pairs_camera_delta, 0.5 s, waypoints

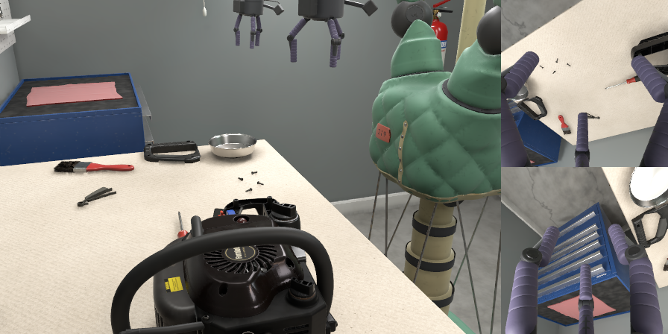R -5 -401 1558, -5 93 37, 25 37 -89, 62. L 148 -218 1007, 1 93 36, 28 35 -90, 102. Camera 504, -1 -93 -36

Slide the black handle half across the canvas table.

R: position x=-150 y=+154 z=-44 rotation rx=+0.2 ry=-0.2 rz=+5.4 | L: position x=+0 y=+0 z=+0 rotation rx=+0.1 ry=+0.0 rz=+0.0
